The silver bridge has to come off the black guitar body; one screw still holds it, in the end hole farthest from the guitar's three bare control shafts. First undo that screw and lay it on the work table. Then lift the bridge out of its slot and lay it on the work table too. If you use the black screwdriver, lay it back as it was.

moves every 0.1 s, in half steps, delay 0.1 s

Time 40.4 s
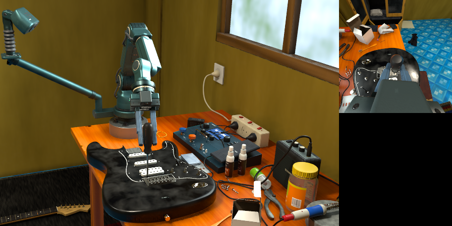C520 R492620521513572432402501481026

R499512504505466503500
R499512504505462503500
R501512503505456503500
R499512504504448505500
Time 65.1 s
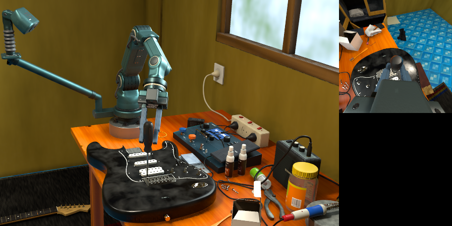C520 R492618521485574435402499521026

R497500501498572499500
R498502503498556499500
hold
R499500502500514500500
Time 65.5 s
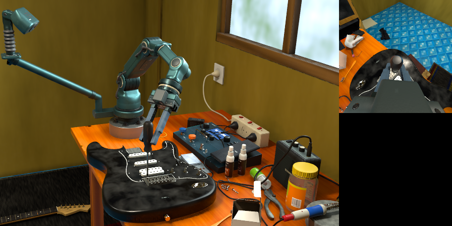C520 R491618521462574444417500556026

hold
hold
R500500500
hold
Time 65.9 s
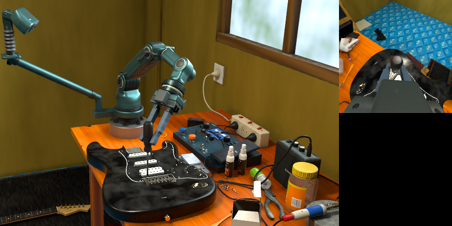C520 R491618521460574446419500559026

hold
R500500500
R500502500
R500510500
R500516500500498500500
R502514501500480500500
R503514502503458499500
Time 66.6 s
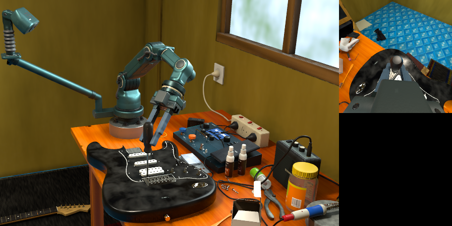C520 R491619521461574445419500559026

R503514502503438499500
R504514505503426499500
R503514507504422498500
R503516507506426499500
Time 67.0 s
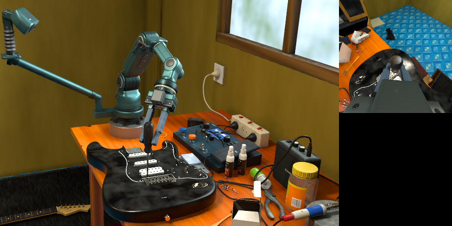C520 R492619521481573434404500528026

R501516506506436499500
R501516506506448499500
R498516506504458501500
R498516506504464501500
